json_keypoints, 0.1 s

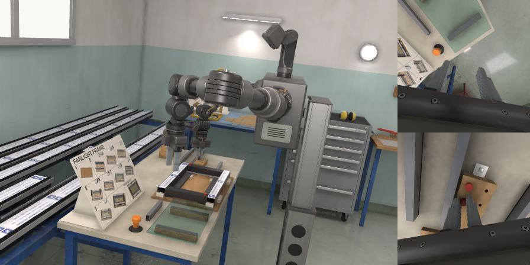R 469 -461 866, 0 0 -100, -89 -46 0, 12. L 393 442 1126, 0 0 -100, -65 76 0, 50. Base. Camera 64 1695 1593, 19 -95 -25, -97 -22 11
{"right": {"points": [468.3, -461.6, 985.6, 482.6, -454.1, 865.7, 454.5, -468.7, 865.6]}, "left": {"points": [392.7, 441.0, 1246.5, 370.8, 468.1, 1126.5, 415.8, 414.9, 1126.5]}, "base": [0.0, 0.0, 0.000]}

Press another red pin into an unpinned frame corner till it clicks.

{"right": {"points": [468.2, -461.7, 985.3, 477.3, -456.9, 865.4, 459.6, -466.2, 865.3]}, "left": {"points": [392.8, 440.9, 1246.5, 370.8, 468.1, 1126.5, 415.8, 414.9, 1126.5]}}
